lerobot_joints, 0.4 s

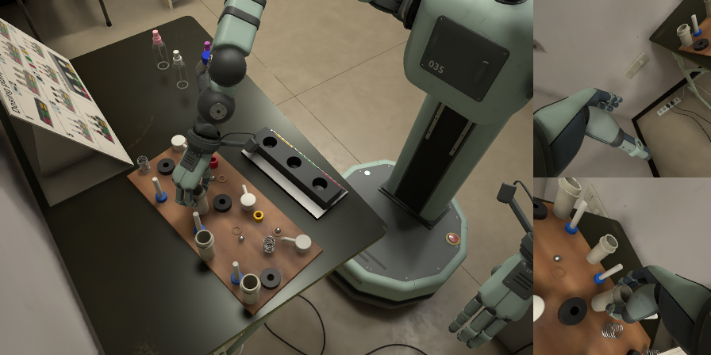R joints 115 34 45 87 33 3 -46, 620 -218 74, -1 -1 -100, 98 18 -1, 25, tips 13 20 104, 20 57 105, 5 58 105, -9 34 52. L joints 151 55 43 120 60 1 -31, 487 281 215, 0 0 -100, -100 0 0, 81, tips 13 10 103, 18 -89 104, 3 -89 105, -11 -90 102. Torso joints 631. Base. Camera 845 208 827, -39 -40 -83, -73 69 1
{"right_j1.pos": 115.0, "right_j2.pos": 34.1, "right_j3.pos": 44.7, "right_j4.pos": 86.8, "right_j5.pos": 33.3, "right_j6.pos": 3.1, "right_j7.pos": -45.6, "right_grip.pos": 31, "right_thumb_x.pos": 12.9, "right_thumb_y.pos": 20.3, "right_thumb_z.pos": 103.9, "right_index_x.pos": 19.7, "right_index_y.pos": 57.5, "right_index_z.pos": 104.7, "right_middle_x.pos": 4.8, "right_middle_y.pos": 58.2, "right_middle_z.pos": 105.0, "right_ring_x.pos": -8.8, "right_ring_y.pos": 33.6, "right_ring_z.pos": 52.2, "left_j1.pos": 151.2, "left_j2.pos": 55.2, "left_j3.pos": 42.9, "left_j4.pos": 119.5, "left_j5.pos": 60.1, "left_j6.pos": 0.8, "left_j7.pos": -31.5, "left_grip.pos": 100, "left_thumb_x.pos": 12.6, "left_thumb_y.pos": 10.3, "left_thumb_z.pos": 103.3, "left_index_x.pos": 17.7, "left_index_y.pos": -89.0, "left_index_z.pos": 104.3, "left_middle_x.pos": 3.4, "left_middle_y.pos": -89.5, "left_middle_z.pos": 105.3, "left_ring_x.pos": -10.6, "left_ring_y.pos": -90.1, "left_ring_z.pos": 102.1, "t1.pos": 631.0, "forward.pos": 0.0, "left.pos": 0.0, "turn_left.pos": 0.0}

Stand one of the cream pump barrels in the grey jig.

{"right_j1.pos": 122.1, "right_j2.pos": 40.7, "right_j3.pos": 44.8, "right_j4.pos": 95.6, "right_j5.pos": 34.9, "right_j6.pos": 0.3, "right_j7.pos": -52.1, "right_grip.pos": 12, "right_thumb_x.pos": 13.8, "right_thumb_y.pos": 30.2, "right_thumb_z.pos": 101.5, "right_index_x.pos": 19.1, "right_index_y.pos": 51.5, "right_index_z.pos": 103.4, "right_middle_x.pos": 4.8, "right_middle_y.pos": 51.4, "right_middle_z.pos": 103.1, "right_ring_x.pos": -8.8, "right_ring_y.pos": 33.8, "right_ring_z.pos": 49.6, "left_j1.pos": 151.2, "left_j2.pos": 55.1, "left_j3.pos": 43.0, "left_j4.pos": 119.6, "left_j5.pos": 60.2, "left_j6.pos": 0.8, "left_j7.pos": -31.4, "left_grip.pos": 100, "left_thumb_x.pos": 12.6, "left_thumb_y.pos": 10.3, "left_thumb_z.pos": 103.3, "left_index_x.pos": 17.7, "left_index_y.pos": -89.0, "left_index_z.pos": 104.3, "left_middle_x.pos": 3.4, "left_middle_y.pos": -89.5, "left_middle_z.pos": 105.3, "left_ring_x.pos": -10.6, "left_ring_y.pos": -90.1, "left_ring_z.pos": 102.1, "t1.pos": 631.0, "forward.pos": -0.1, "left.pos": 0.2, "turn_left.pos": 0.0}
